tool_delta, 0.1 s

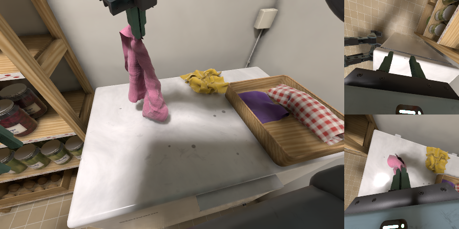R -75 104 344, -12 89 44, 75 -21 63, 2. L -328 259 126, 0 100 0, -26 0 97, 44. Base. Camera 390, 0 74 67, 100 0 0

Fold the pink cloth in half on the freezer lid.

R512504492497503482499 L500500500 B500500500
